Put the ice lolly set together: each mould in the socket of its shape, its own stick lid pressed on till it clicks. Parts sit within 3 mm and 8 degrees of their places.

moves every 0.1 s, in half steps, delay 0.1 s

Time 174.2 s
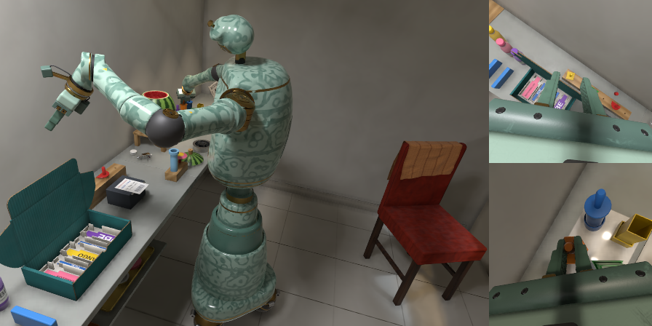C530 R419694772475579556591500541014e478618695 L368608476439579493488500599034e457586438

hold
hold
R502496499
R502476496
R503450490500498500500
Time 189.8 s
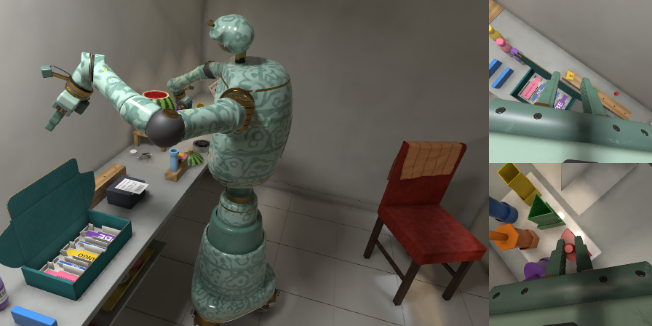C530 R434697743538585536571499429031e468614692 L368608476439579493488500599034e458585438

R501502502
R500498500
R499478498
R497450495
R488424484500492500500
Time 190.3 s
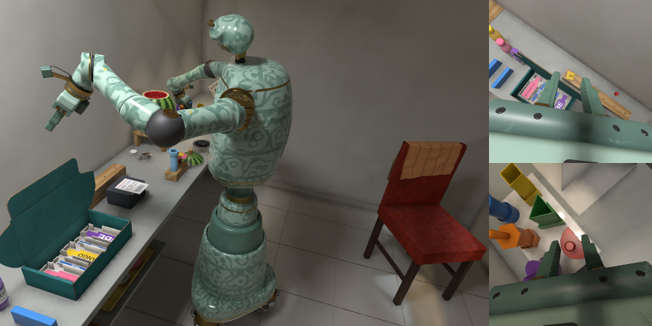C530 R434694743538585536571499429035e469613693 L368608476439579493488500599034e458585438

R480414472500482500500
R473420462500474500500
R470432455500466500500
R468440451502462499500
R467440450500460497500
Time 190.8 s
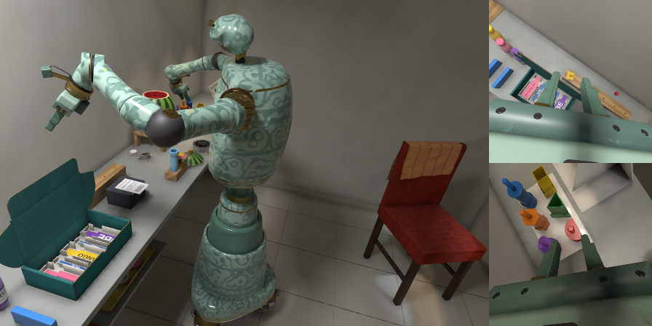C530 R427674733528585544585500447035e478604698 L368608476439579493488500599034e458585438

R467440450500460497500
R467440450500462500500
R466442448500462500500
R467442450500462500500
R466440448500462500500
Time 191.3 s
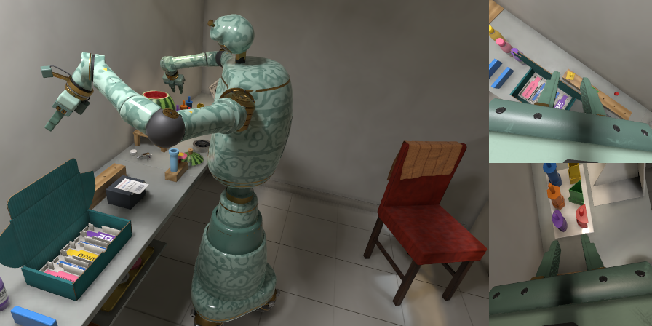C530 R418658720511585552598499481035e483600700 L368608476439579493488500599034e458585438

R466440448502462499500
R466444448502462499500
R465450447500460500500
R462458443500460500500e486488498
R464466442500462500500e485488496
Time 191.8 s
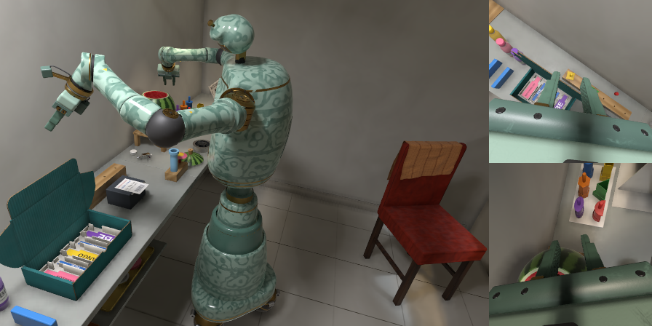C530 R409643705491584553598499518035e482597700 L368608476439579493488500599034e458585438

R463474441500462500500
R461482437500462500500
R461492434501462502500
R460500433501460502500
R459510431500460500500
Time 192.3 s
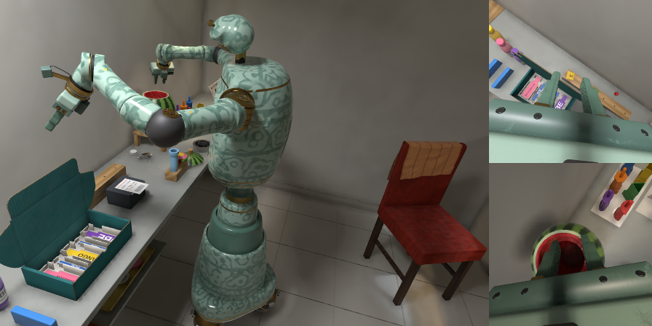C530 R398638688472584547586499551035e477596698 L368608476439579493488500599034e458585438

R458516430500462500500
R458522427501462502500
R458526427500460503500
R458526427498460501500
R458524427500460500500e467504484
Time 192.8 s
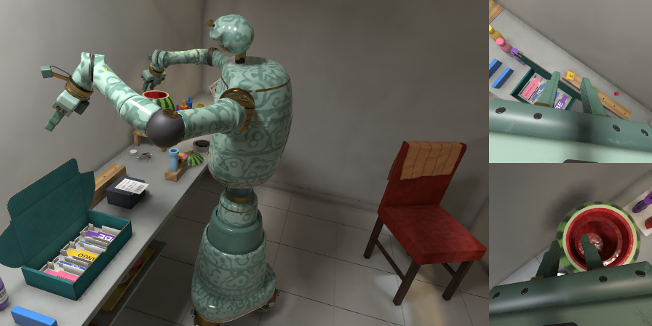C530 R387644669457583534562499579035e469598695 L368608476439579493488500599034e458585438

R461526427501462502500e465504481
R463522431500466503500e471514484
R472518446498472501500e478514486
R480512465498480501500
R491506484
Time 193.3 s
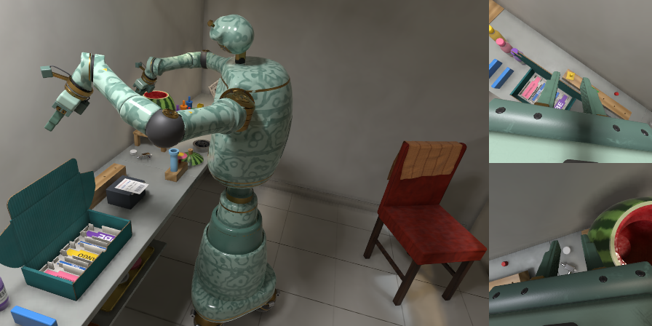C530 R378650652448583520535500594035e460601690 L368608476439579493488500599034e458586438

hold
R502498499
hold
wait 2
B500500503
B500500512
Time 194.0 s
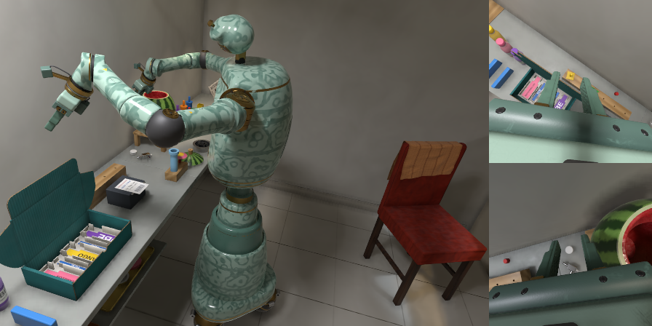C530 R377650650447583518533500594035e459601689 L368608476439579493488500599034e458586438

B500500526
B499500539
B499500550
B499499560
B500499568
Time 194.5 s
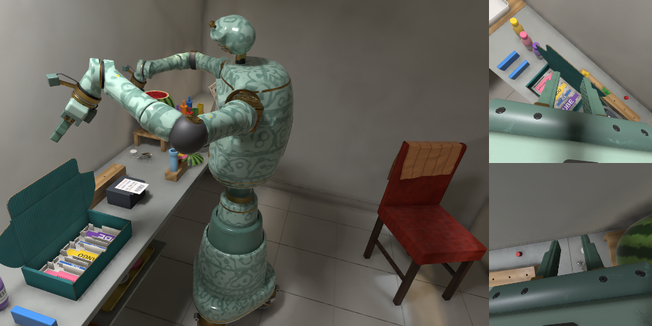C530 R367650632445583511520500598035e446601682 L381608458440579485475500597034e472586433

B499499573
B499500576
B499500576
B500499574
B499499569
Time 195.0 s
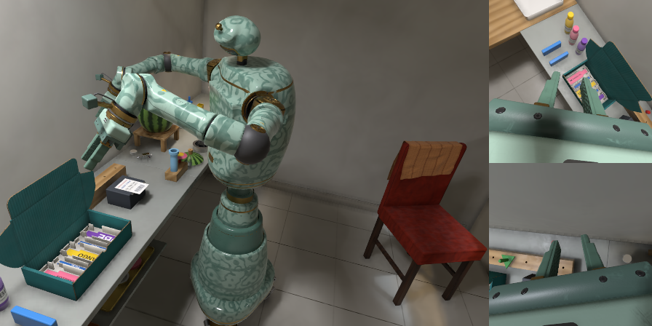C530 R354650589444583496493500600035e417601660 L416608426446579469450500586034e509586427

B499499561
B499500552
B500500541
B500500528
R498500501500498500500 B500500514
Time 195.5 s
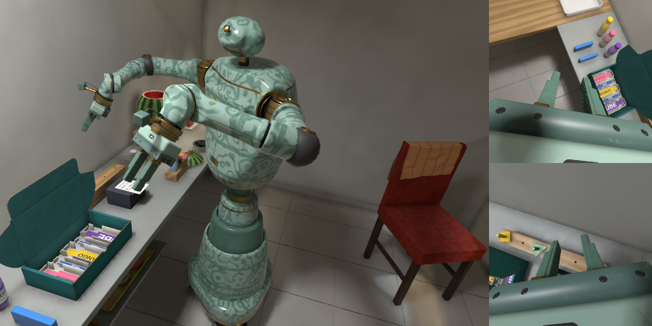C530 R353650557446583485473500596035e399601637 L445608409453579459434500575034e538586429

hold
hold
hold
hold
R502514486500492500500
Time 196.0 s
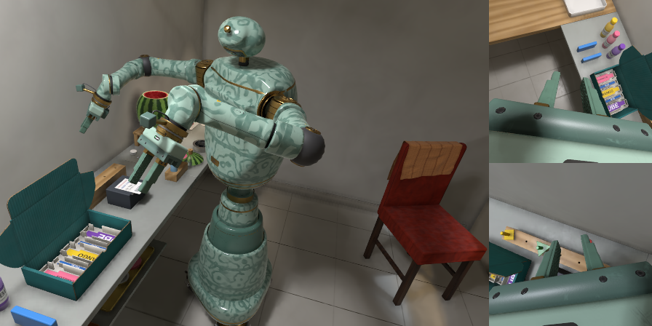C530 R352650555447583484471500596035e397601635 L447608408454579458433500574034e542586430

R505532469500484500500
R507552454500474500500
R508564443500468503500
R511570436500464503500
R510572434498462501500
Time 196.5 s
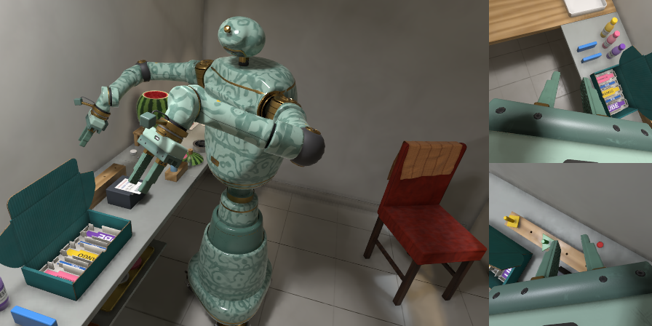C530 R354662544450583473452500588035e396606630 L447608408454579458433500574034e542586430

R510572434498462501500
R510572434498462501500
R512568438498464501500
R511562443498468501500
R508548455498474501500
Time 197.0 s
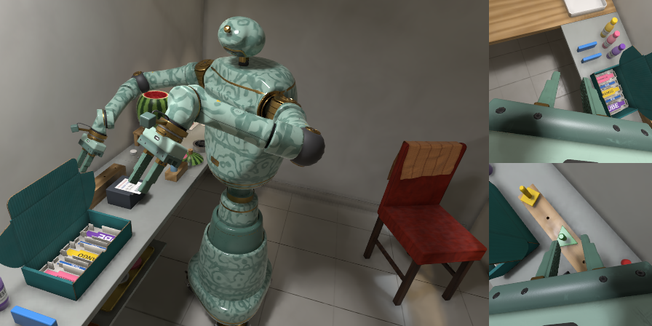C530 R356680528461582459428500569035e395616619 L447608408454579458433500574034e542586430

R505534469498482501500
R504516485498490501500
hold
R500498500500500500500
hold
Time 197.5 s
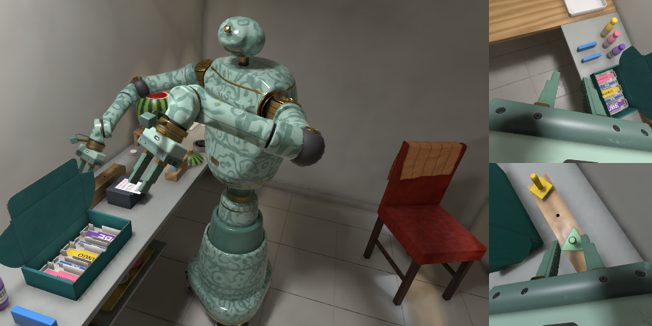C530 R358688521467582453419500558035e395620613 L447608408454579458433500574034e542586430

hold
R498516497
R495534493
R493544490
R490544490
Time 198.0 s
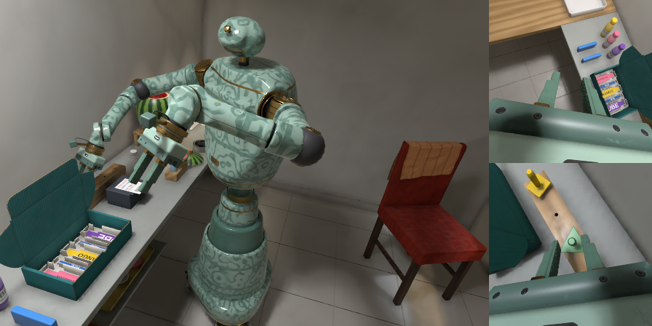C530 R357692520467582453419500558035e396622611 L447608408454579458433500574034e542586430

R493540490500498500500
R495532493
R498518497
hold
hold
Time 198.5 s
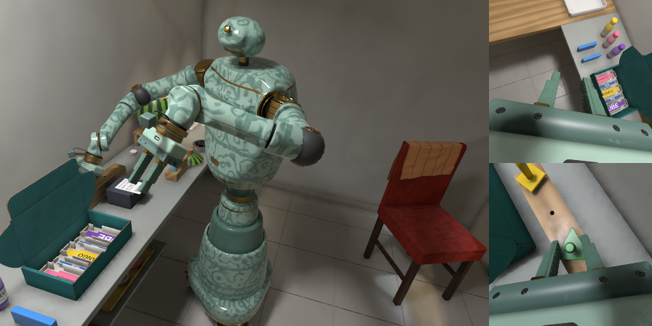C530 R355701518467582453418500558035e397626606 L447608408454579458433500574034e542586430

R500498503500500500466
hold
hold
hold
R500494500
R500474500
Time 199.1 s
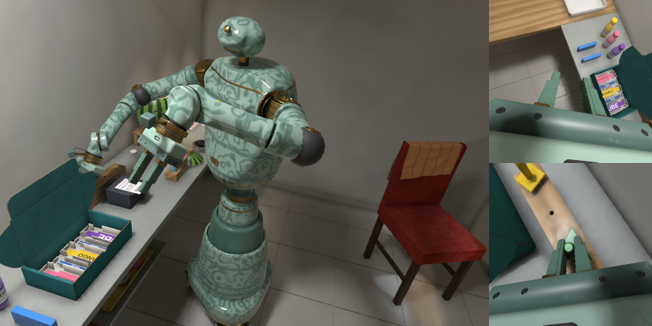C530 R355701518467582453418500558014e397626606 L447608408454579458433500574034e542586430

R503450500
R503432500
R501420502500502500500
R504410512500508500500
R507406524500514500500
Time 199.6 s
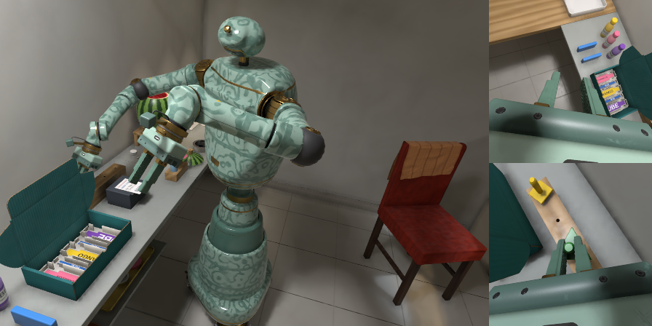C530 R355687518467582453419500558014e395620610 L447608408454579458433500574034e542586430

R511410544500526500500e493450542
R515414560500534500500
R517416566500538500500
R517418566500540497500
R517418566500540497500
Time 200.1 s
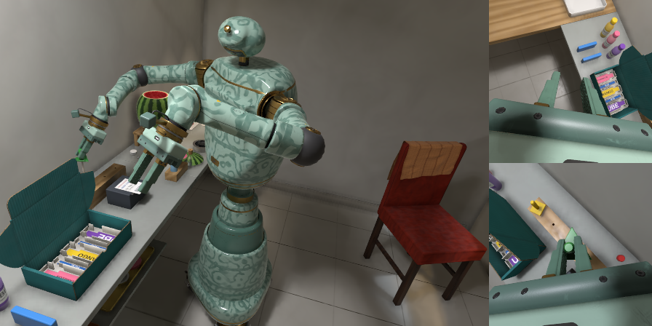C530 R358663530456581462435500576014e394608622 L447608408454579458433500574034e542585430

R518418568502540499500
R520416567500540500500
R520416567500540500500
R520418569502540499500
R520418569502540499500
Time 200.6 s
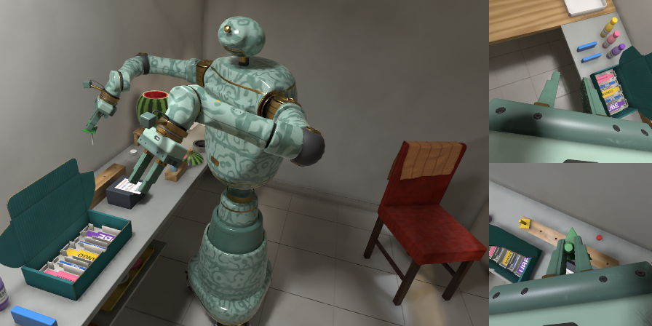C530 R363641548446582480466501594014e396597631 L447608408454579458433500574034e542585430

R519420565502538499500
R520424559502536499500
R515440548500530500500
R510460535500520500500
R505480518502512499500
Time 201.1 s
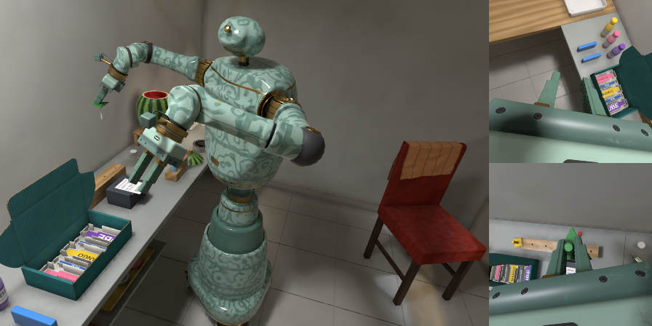C530 R368621564442582498497500600014e398586637 L447608408454579458433500574034e542585430

hold
hold
hold
hold
B499499492
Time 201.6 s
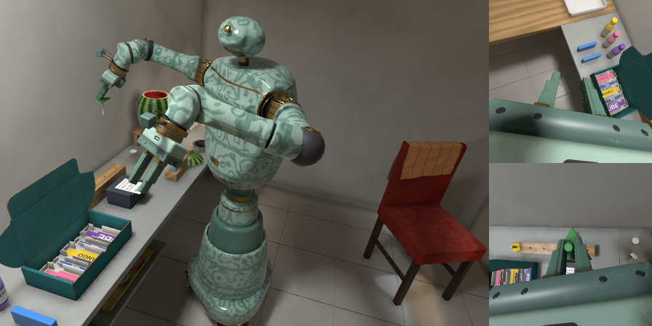C530 R368619566443582502503500600014e399584637 L447608408454579458433500574034e542585430

B498496479
B497494464
B496492452
B495490441
B494489433
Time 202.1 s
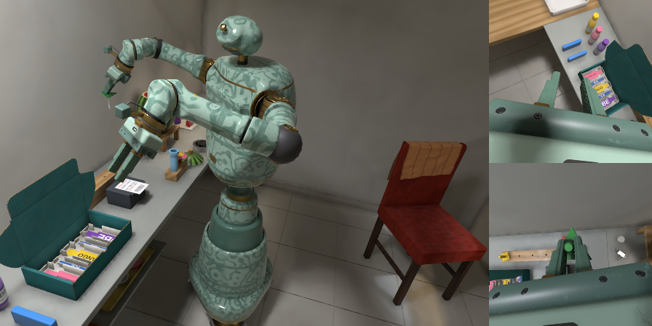C530 R369619587443582509515499599014e406584650 L428608421450579464442500581034e528585430

B493489427
B493488426
B494488428
B494489434
B495491442
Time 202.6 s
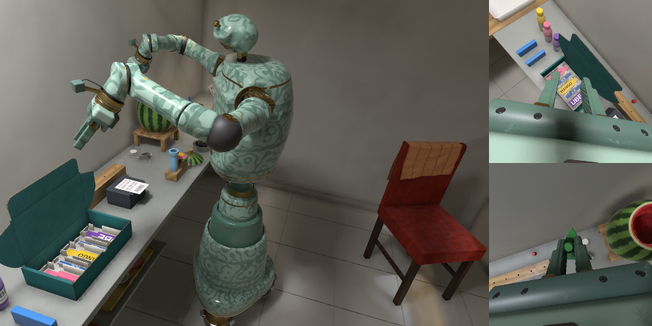C530 R380619632448582523540500592014e432585683 L393608456442579479466500594034e492585438

B496493453
B497494466
B498496481
hold
hold
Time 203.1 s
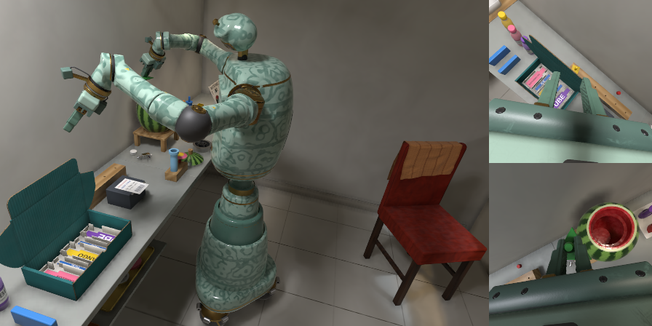C530 R390619653451582530552500586014e451585699 L380608477440579486478500598034e473585448

hold
hold
hold
R509504523500508500500
R520506545500518500500
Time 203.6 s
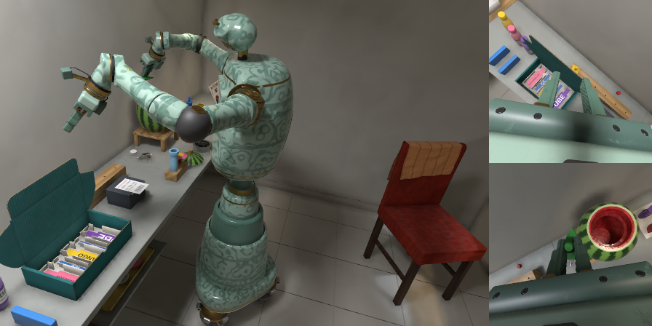C530 R390619653451582530552500585014e451584698 L380608476440579487478500598034e473585448

R531510571500526500500
R538514588500532500500
R540516599500536500500
R542516600500538500500
R543516599500538500500
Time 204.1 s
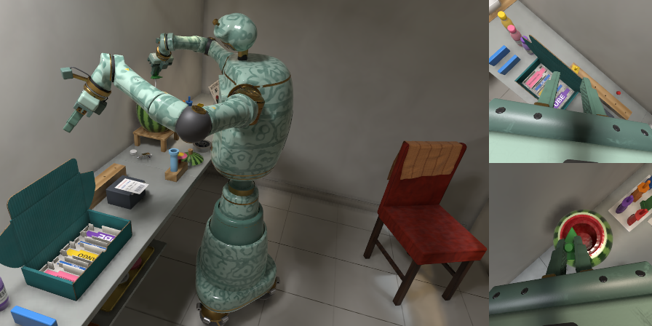C530 R398622672460582541571500571014e463588706 L380608476440579487478500598034e473585448

R543518599500538500500
R542522598502538499500
R540528594502538499500
R539534590500538500500
R539540587500538500500
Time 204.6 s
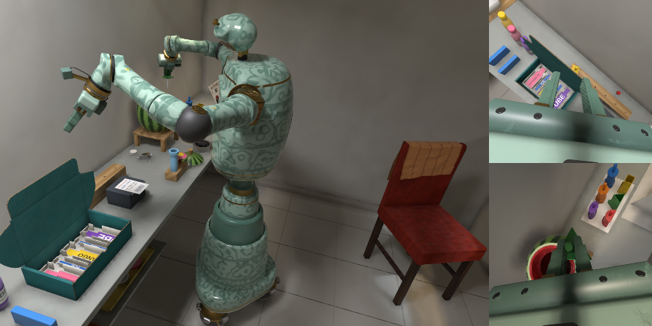C530 R408628698476582552591500542014e478594712 L380608476440579487478500598034e473585448

R537546584500538500500
R537552579500538500500
R537558577500536500500
R536564575502536499500
R534566572500536500500
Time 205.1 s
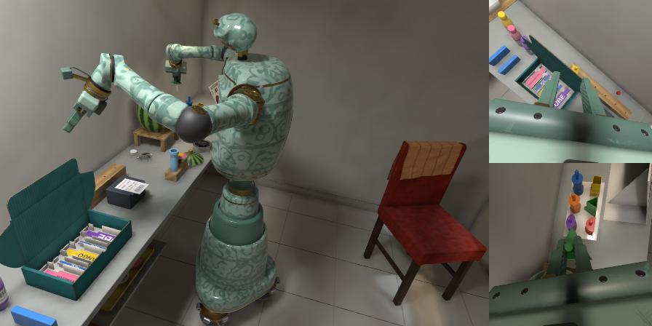C530 R419643722498582557600500504014e488597714 L380608476440579487478500598034e473585448

R534568572501536502500
R534568572501538502500
R534568569500538500500
R533566567500536500500
R531566569501536502500
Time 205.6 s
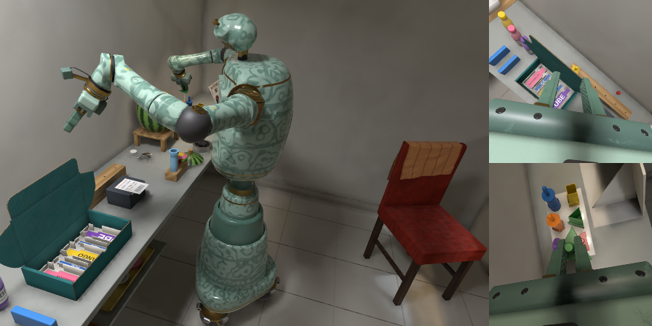C530 R428662742518582554595499469014e488598714 L380608476440579487478500598034e473585448

R530564567501534502500
R528560561498532501500
R520546545498524501500
R512530531501516502500
R505514514501508502500
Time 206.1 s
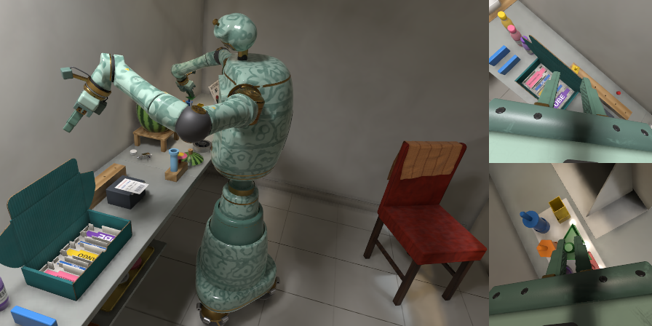C530 R435677758533582547583499444014e481600713 L380608476440579487478500598034e473585448

R501504502
hold
hold
R513504518499500498500
R524510534497500500500
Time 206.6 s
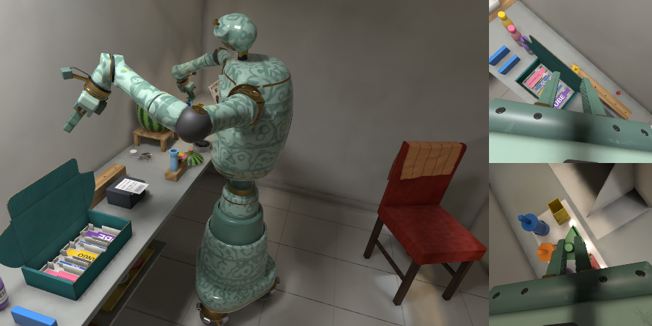C530 R436678759533582547582500442014e479601713 L380608476440579487478500598034e473585448

R525526536497500500500
R518542526
R509554513
R502554503
R502544499
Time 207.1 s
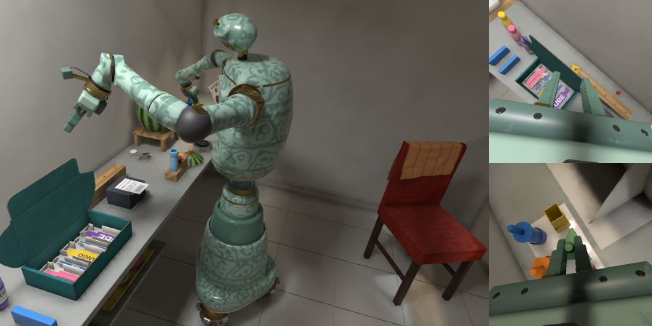C530 R441688766534582545581498442014e476603711 L380608476440579487478500598034e473585448

R502532499
R499528498
R499526498
R499528498
R502530499
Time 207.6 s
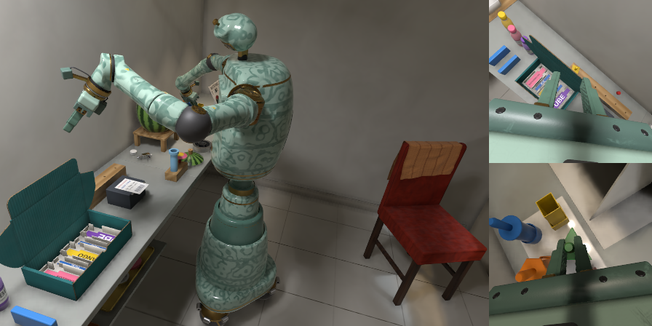C530 R441696766534582546581499442014e470608709 L380608476440579487478500598034e473585448

R500530500
R500526500
R500512500
R500496500
R502480499
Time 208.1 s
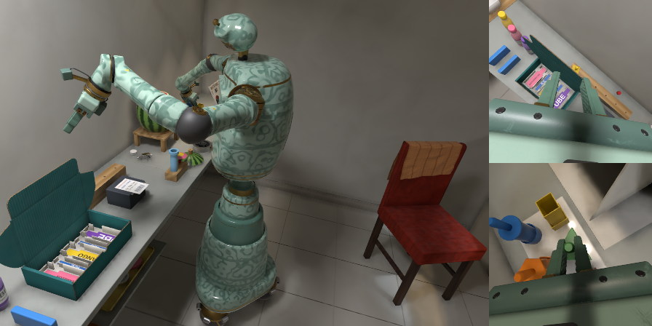C530 R441697766534582546581499442014e470608709 L380609476440579487478500598034e473586448

R502468499
R502476499
hold
R500498500
hold
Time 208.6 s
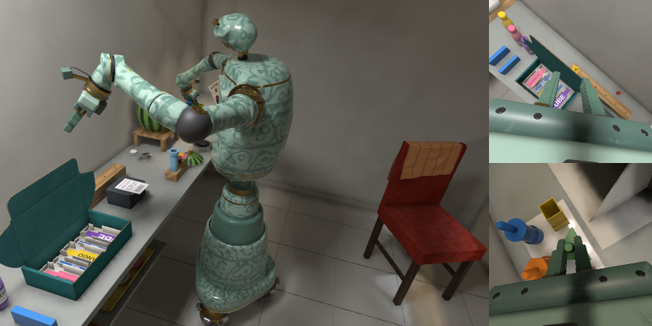C530 R441693766534582546581498442014e473606710 L380608476440579487478500598034e473585448

hold
hold
hold
R499500498
R499506498
R499514498498500501500
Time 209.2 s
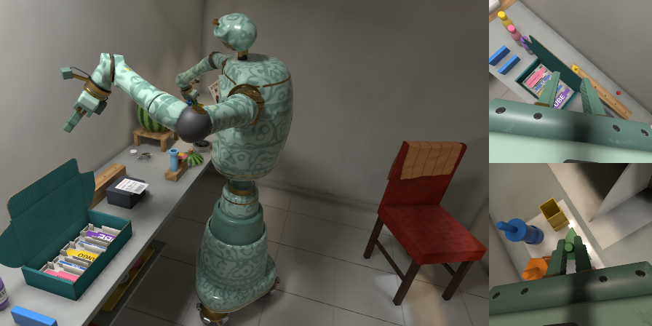C530 R441693766534582546581498442014e473606710 L380608476440579487478500598034e473585448

R500520500
R499520498
R499514498500500500520
hold
hold
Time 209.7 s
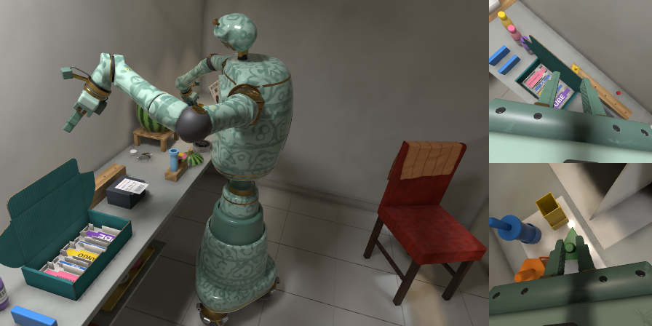C530 R441697766534582545581498442032e470608709 L380608476440579487478500598034e473585448

hold
R500490500
R499468496
R494442487500496500500
R488422476500490500500
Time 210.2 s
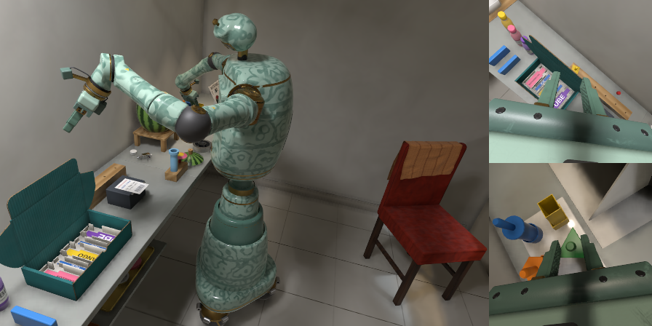C530 R440692765534582545582498442034e472606710 L380608476440579486478500598034e473585448

R483422465498480501500
R479436456498472501500
R477448450498466501500
R476452448498462501500
R476454448497462500500
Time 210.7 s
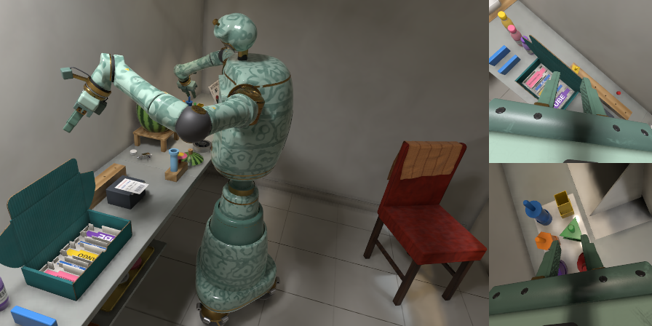C530 R434675754521583551593499463034e486599714 L380608476440579486478500598034e473585448

R475454447499464498500
R475454447499464498500e530502501 Le499500498
R475454447498464501500
R475456447497462500500
R475454447497462500500
